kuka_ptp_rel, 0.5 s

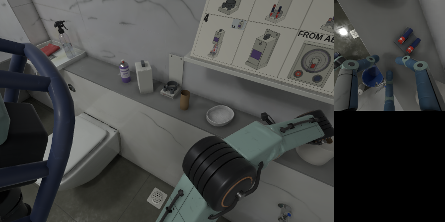R joints 48 16 81 35 65 15, 485 -339 37, 40 11 -91, 27 -96 1, 40, tips 0 -35 147, 21 12 147, -21 13 147. Torso joints 21. Base. Camera -9 -50 642, 69 16 -71, 23 -97 0

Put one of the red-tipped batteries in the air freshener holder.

PTP_REL {A1 -2.82, A2 1.34, A3 -0.77, A4 2.46, A5 -11.56, A6 39.41}
GRIP(0.0)
SET_thumb({thumb_x 0.0, thumb_y 14.3, thumb_z -3.5})
SET_index({index_x -12.4, index_y -7.2, index_z -6.4})
SET_middle({middle_x 12.3, middle_y -7.8, middle_z -6.4})
